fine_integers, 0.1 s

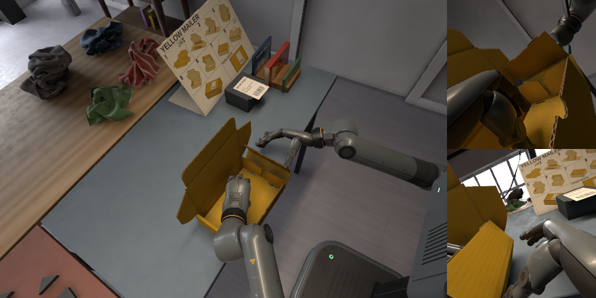R 494 -123 61, 36 79 -50, 93 -37 8, 96, tips 15 -13 121, 29 103 124, 6 103 124, -18 103 121. L 518 17 50, 25 -47 -85, -38 76 -53, 58, tips 17 23 116, 24 -51 122, 6 -51 121, -13 -51 118. Base. Camera 328 303 794, 36 -42 -83, -84 -53 -10
49431,-12257,6111,-19190,-13670,-11734,9600,1494,-1310,12142,2878,10330,12444,560,10322,12437,-1762,10291,12109,51826,1733,4964,-6665,28122,-8101,5784,1717,2348,11639,2387,-5071,12205,560,-5100,12118,-1295,-5064,11806,0,0,0

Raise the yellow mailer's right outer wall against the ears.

49538,-11803,6103,-19219,-13555,-11285,9600,1700,-979,12237,2888,10225,12489,560,10274,12438,-1801,10364,12106,52336,1513,3446,-8529,27098,-8525,5827,1802,2351,11677,2367,-5092,12234,560,-5092,12139,-1272,-5059,11807,-2,0,-3
